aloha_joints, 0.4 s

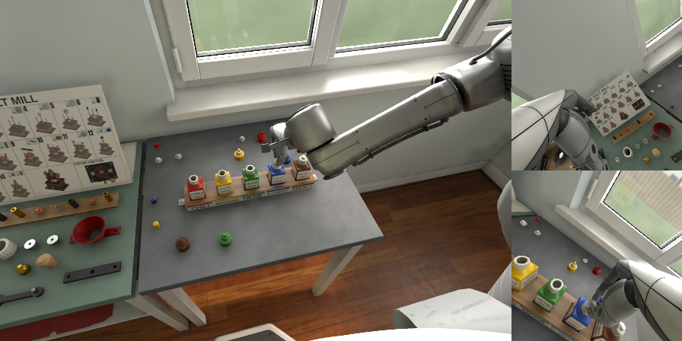R joints 79 63 -109 129 25 -63 110, 573 -185 127, 0 0 -100, 100 0 0, 0, tips 17 39 133, 17 64 134, 7 47 72, -11 45 63. L joints -1 87 45 124 92 -97 32, 441 515 481, 0 0 -100, -100 0 0, 104, tips 9 10 133, 25 -112 135, 7 -113 135, -11 -113 131. Torso joints 715. Base. Head -13 51. Camera 128 -16 658, 61 -14 -78, -23 -97 0
[-0.015, 1.523, 0.781, 2.164, 1.609, -1.689, 0.561, 1.00, 0.009, 0.010, 0.133, 0.025, -0.112, 0.135, 0.007, -0.113, 0.135, -0.011, -0.113, 0.131, 1.378, 1.098, -1.901, 2.256, 0.429, -1.107, 1.915, 0.00, 0.017, 0.039, 0.133, 0.017, 0.064, 0.134, 0.007, 0.047, 0.072, -0.011, 0.045, 0.063, 0.715, 0.000, 0.000, 0.000, -0.229, 0.890]

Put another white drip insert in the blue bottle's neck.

[-0.012, 1.531, 0.768, 2.159, 1.609, -1.680, 0.562, 1.00, 0.009, 0.010, 0.133, 0.025, -0.112, 0.135, 0.007, -0.113, 0.135, -0.011, -0.113, 0.131, 1.336, 1.076, -1.903, 2.220, 0.392, -1.096, 1.923, 0.00, 0.017, 0.042, 0.132, 0.017, 0.062, 0.134, 0.007, 0.047, 0.072, -0.011, 0.045, 0.064, 0.714, 0.000, 0.000, 0.000, -0.228, 0.890]
